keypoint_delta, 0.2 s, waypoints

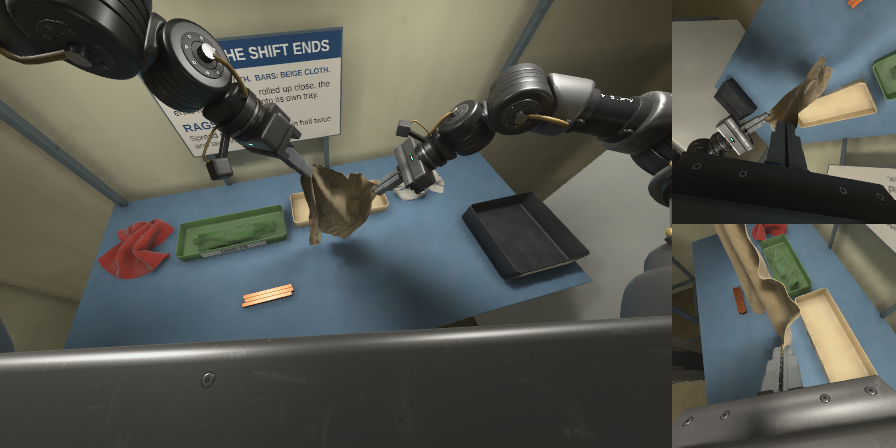R 107 413 367, -64 77 -2, -8 -4 100, 2. L -60 297 312, 54 84 11, -71 38 60, 1. Base. Head -3 57. Camera 669, 0 84 54, 100 0 0

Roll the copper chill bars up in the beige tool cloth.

R497470502528519505527519496 L501508503495502497487508500 B500500500
